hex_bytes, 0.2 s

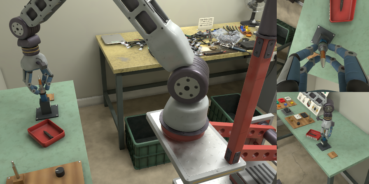R -401 493 841, 0 100 0, -68 -1 -73, 25, tips 19 -20 146, 18 21 147, -18 10 147, -18 -13 147. Camera 613, 0 52 85, 100 0 0

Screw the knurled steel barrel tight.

7FA81680080A80F685CE38008008008008008008007DD7FE800825801
